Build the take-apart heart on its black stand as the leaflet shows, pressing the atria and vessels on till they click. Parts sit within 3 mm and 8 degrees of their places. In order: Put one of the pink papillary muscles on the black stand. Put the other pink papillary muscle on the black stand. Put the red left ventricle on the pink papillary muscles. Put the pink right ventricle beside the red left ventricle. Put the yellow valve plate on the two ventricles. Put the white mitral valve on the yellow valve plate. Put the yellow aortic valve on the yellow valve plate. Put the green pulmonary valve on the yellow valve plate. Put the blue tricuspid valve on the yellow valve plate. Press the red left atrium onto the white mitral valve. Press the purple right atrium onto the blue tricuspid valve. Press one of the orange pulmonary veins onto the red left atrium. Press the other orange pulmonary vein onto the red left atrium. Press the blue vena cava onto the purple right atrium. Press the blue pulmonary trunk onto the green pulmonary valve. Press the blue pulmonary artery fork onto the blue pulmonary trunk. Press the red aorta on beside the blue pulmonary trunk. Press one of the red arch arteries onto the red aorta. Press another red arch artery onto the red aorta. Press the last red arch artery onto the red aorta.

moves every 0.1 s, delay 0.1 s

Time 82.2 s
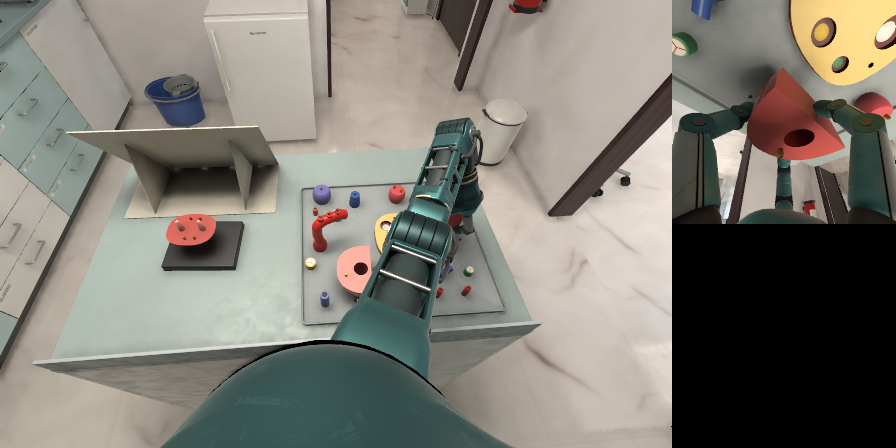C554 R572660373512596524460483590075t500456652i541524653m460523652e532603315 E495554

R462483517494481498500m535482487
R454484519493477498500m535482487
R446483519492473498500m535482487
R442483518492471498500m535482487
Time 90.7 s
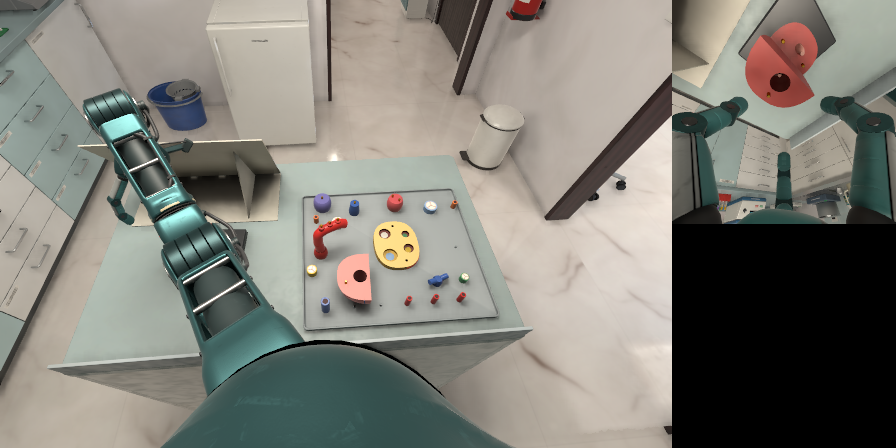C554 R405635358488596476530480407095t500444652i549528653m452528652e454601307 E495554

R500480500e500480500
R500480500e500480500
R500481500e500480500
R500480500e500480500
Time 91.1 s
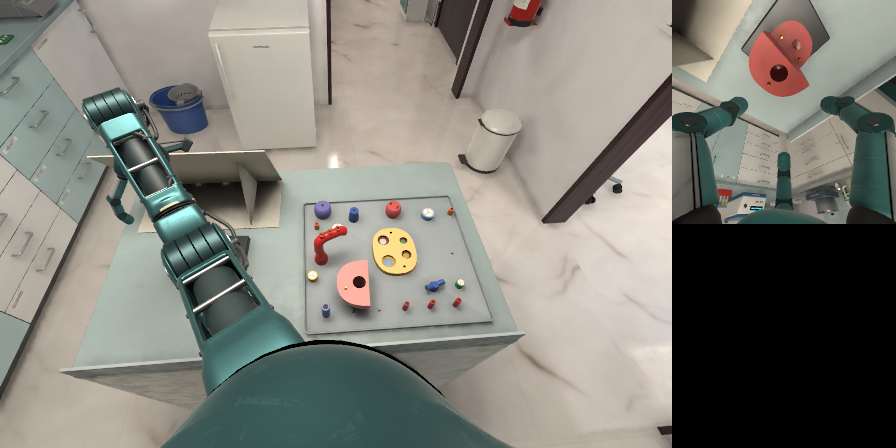C554 R405634358488596476530480407095t500444652i549528653m452528652e454601307 E495554

R501480500e500480500
R500480500e500480500
R500481500e500480500
R500481500e500480500
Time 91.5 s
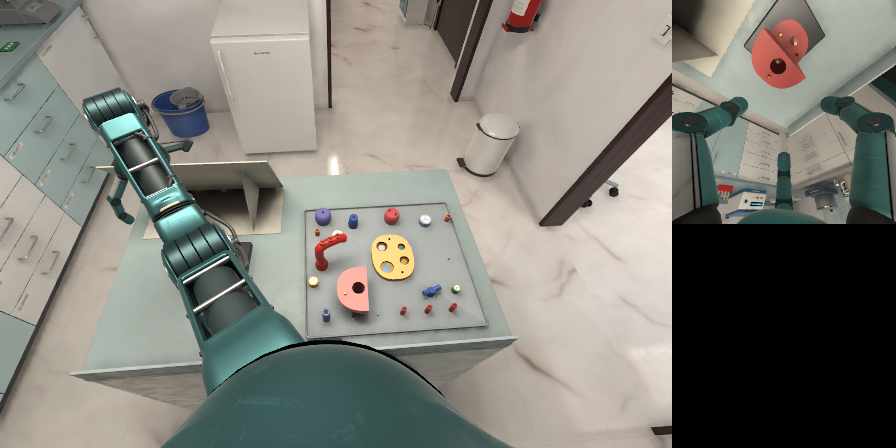C554 R406635358488596476530480407095t500444652i549528653m452528652e454601307 E495554

R500484500e501482499
R500491500e501487499
hold
hold
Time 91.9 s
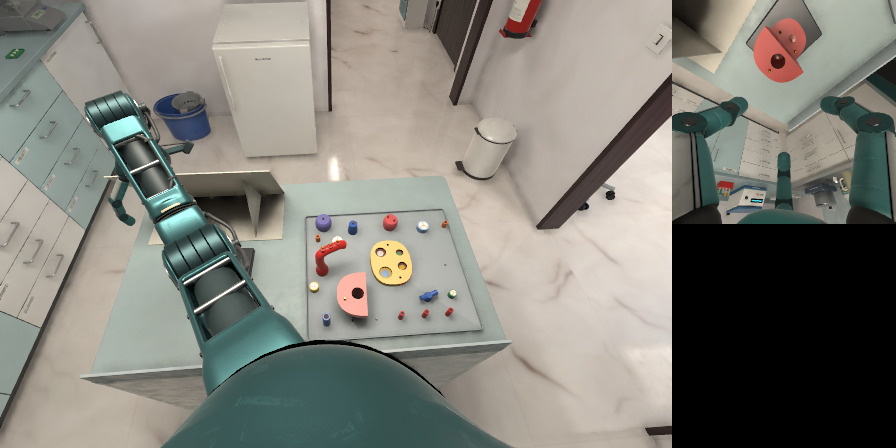C554 R405636358488596476530480407095t500444652i549528653m452528652e454602307 E495554

hold
hold
hold
R508499501500503499500t500506500i496498499m505497500
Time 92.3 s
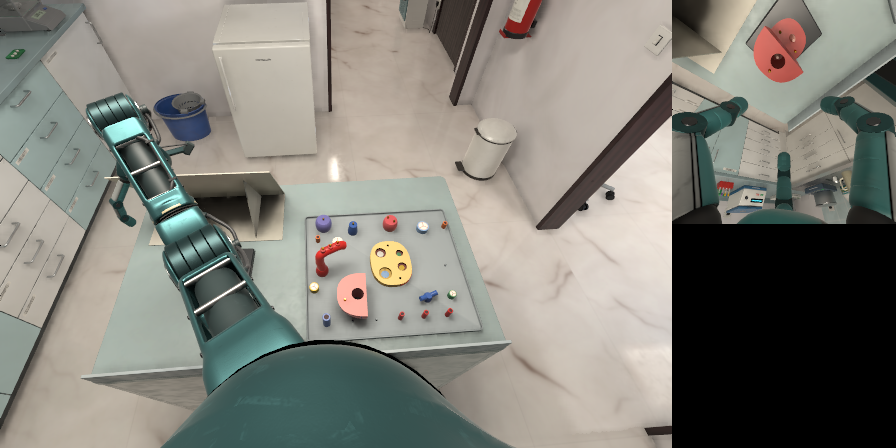C554 R405637358488596476530480407095t500444652i549528653m452528652e455602307 E495554

R516500503500507498500t500511500i491495499m509495500
R526503505500511497500t500512500i490494500m511494500
R534505506500514496500t500511500i489494500m510494500
R542508506500518494500t500503500i495497500m504497500
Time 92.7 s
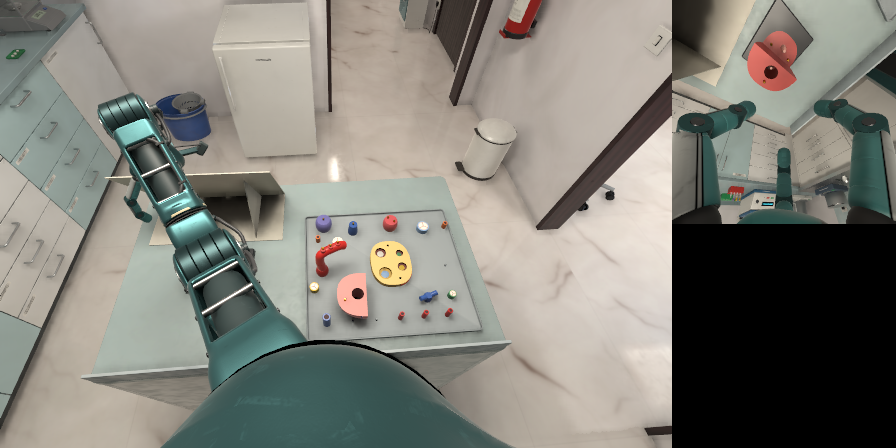C554 R413637360489597477518480404074t500456652i540523652m461523652e457604307 E495554

R549511505501521493500t500512497i484491496m515491496
R556514503501524493500t500502500i497499500m502499500
R560516501501527493500t500507499i492495498m509495498
R561518498501529493500t500497502i505503502m495503502
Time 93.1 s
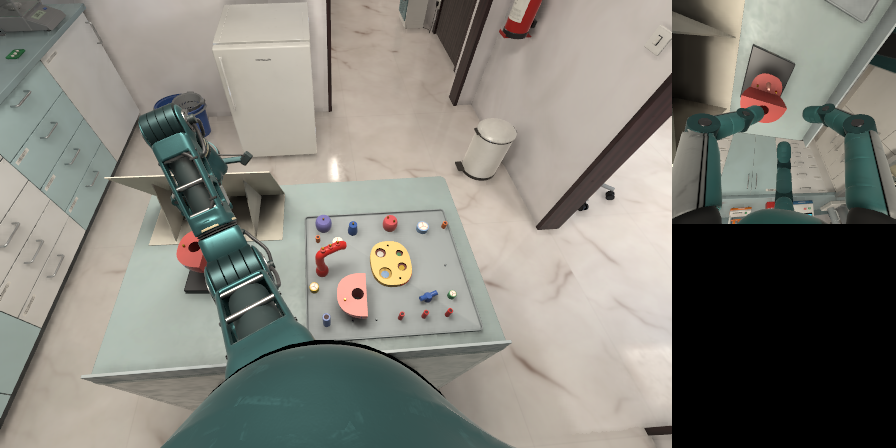C554 R435642361490598482485481403054t500464651i530517651m470517651e465613305 E495554

R562520495501529493500
R561522492501529493500
R559523489501530493500
R557525485502530493500t500499500
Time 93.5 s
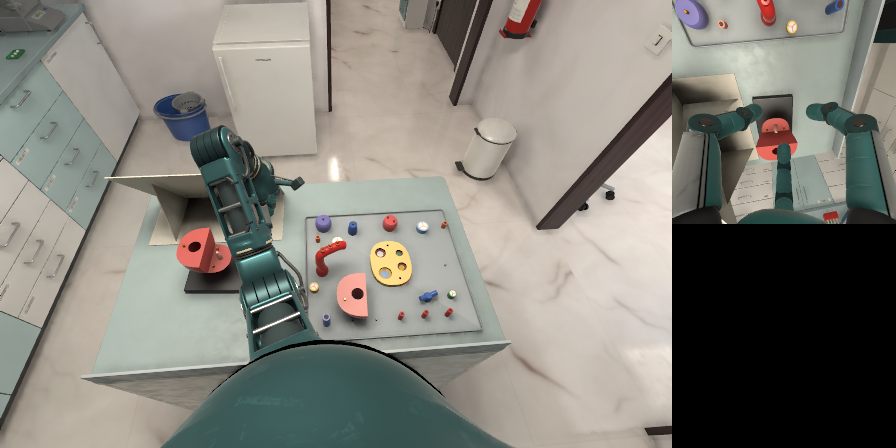C554 R460651359492599488445486418061t500462653i534519652m467519652e476624301 E495554

R556527483503530494500
R554530480503530495500
R552532478503531495500
R548535475503530496500
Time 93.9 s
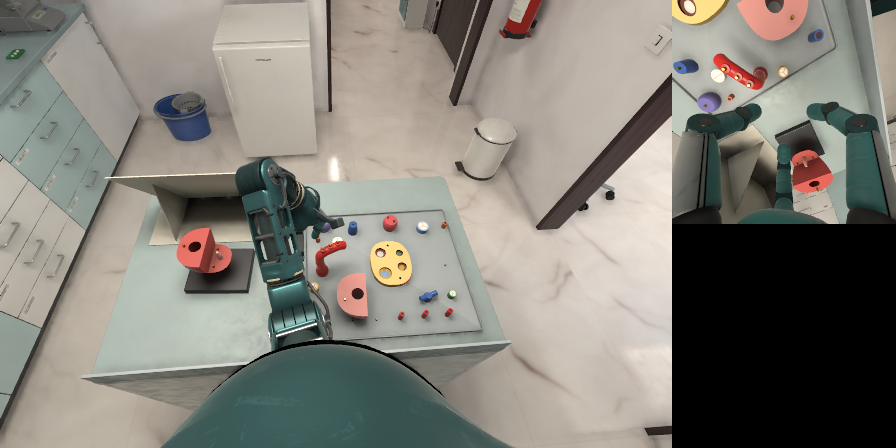C554 R483663352495600495414493449062t500461653i534520652m466520653e486634292 E495554

R544538474502528496500
R537540474501525497500
R529540476501521497500
R520538482501515498500
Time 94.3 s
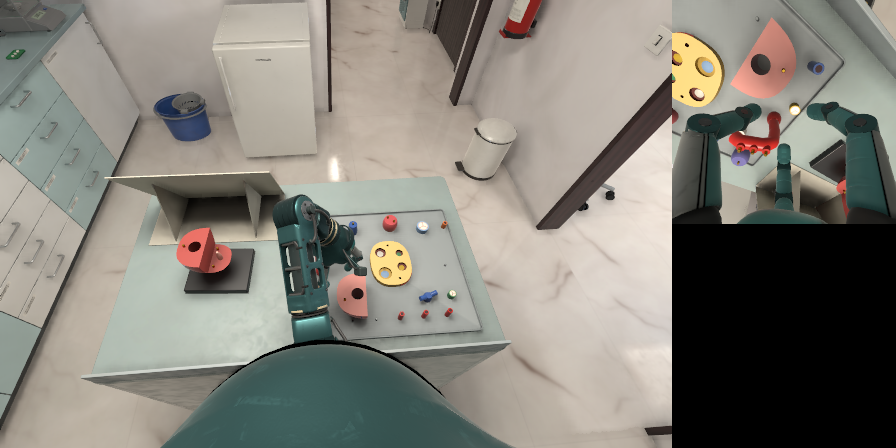C554 R501679342498600499401498486062t500461653i534520652m466520653e494641280 E495554

R513533488501510499500
R507527493500506499500
R503521497
R501512499500501500500
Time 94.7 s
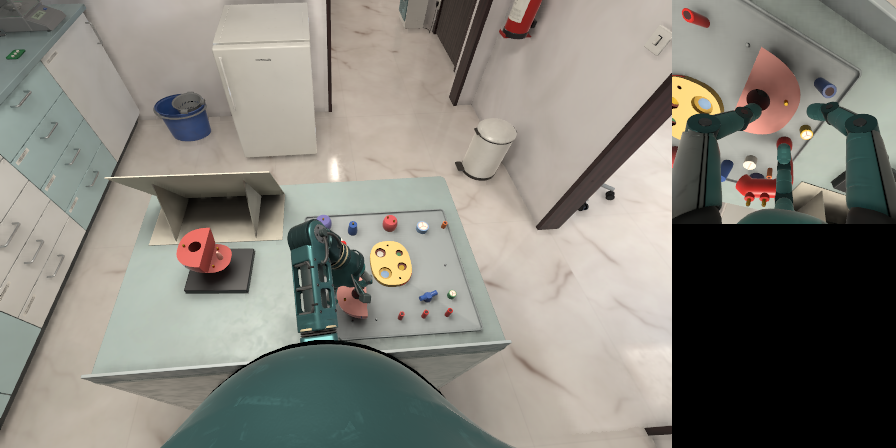C554 R506692337500600500400500500062t500461653i534520652m466520653e497644273 E495554

hold
hold
hold
R499503500
R499508501
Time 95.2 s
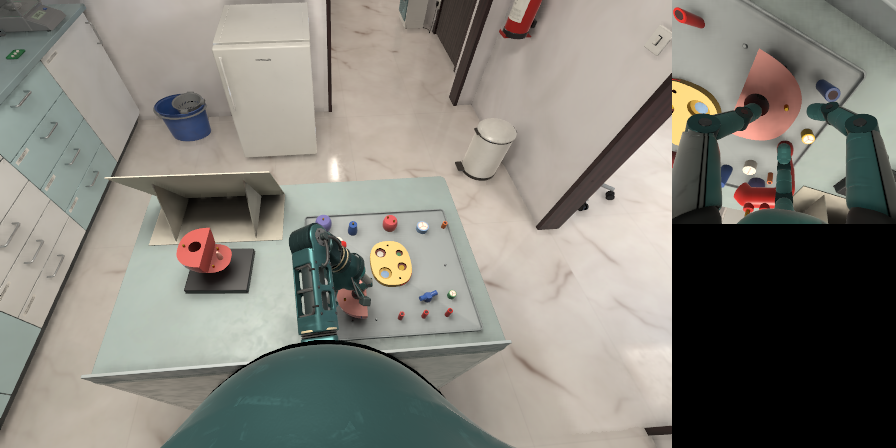C554 R506694337500600500400500500062t500461653i534520652m466520653e497645272 E495554

R499511501
R500511500
R500510500
R500508500
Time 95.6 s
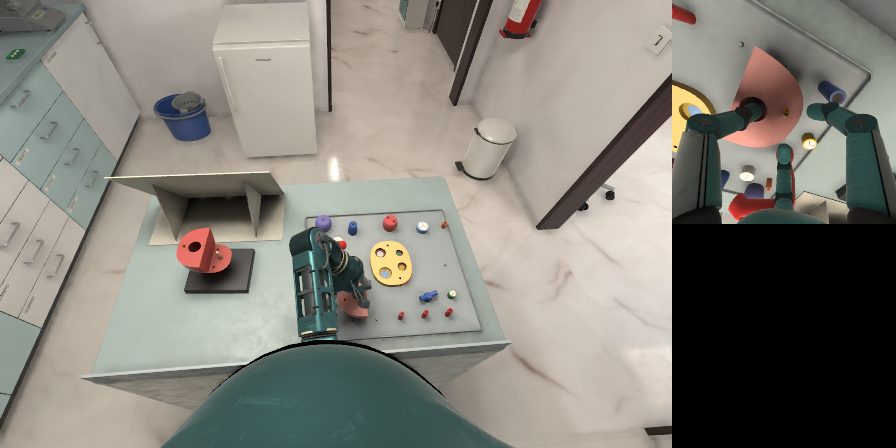C554 R506698337500600500400500500062t500461653i534520652m466520653e497645272 E495554

R500505500
hold
R500500500
Rt500503500i498499500m503499500
Rt500509500i493496500m507496500
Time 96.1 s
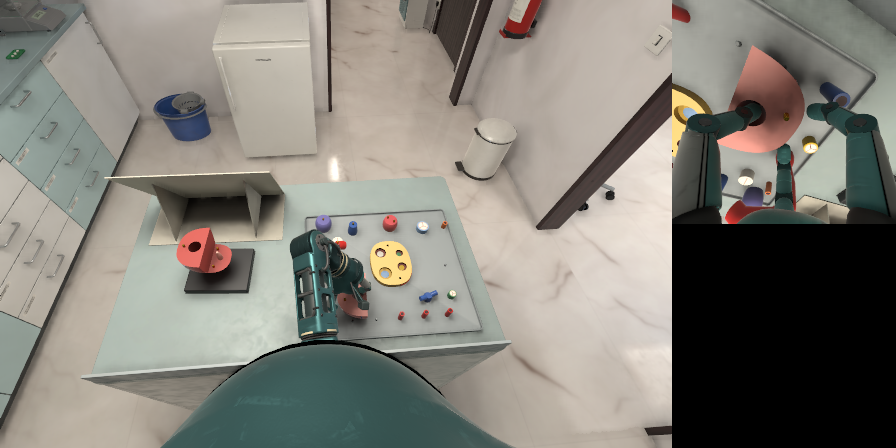C554 R506700337500600500400500500062t500461653i534520652m466520653e497645272 E495554

Rt500512500i490494500m511494500
Rt500512500i490494500m511494500
Rt500500499i490494500m507496500
Rt500510495i488493495m512493494
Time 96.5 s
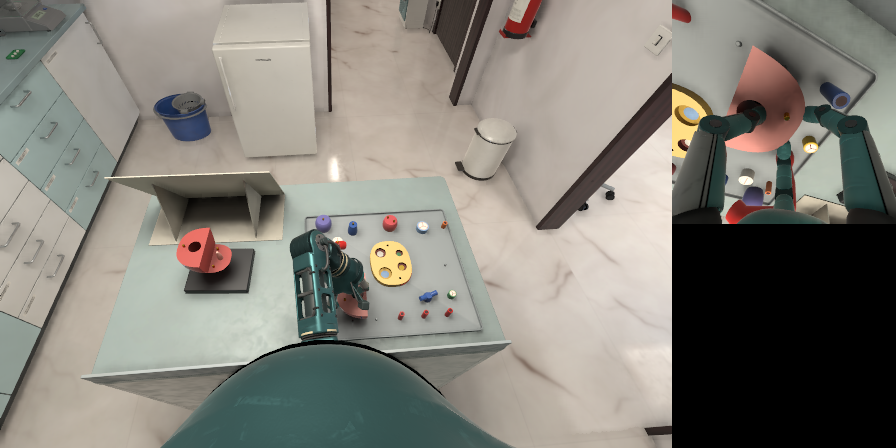C554 R506700337500600500400500500046t500469653i527516653m473516653e497645272 E495554

Rt500521490i477487487m525486486
Rt500531486i472483481m531482480
Rt500531486i475485484m528483482
R499500500500499500500t500530487i478486487m525484485
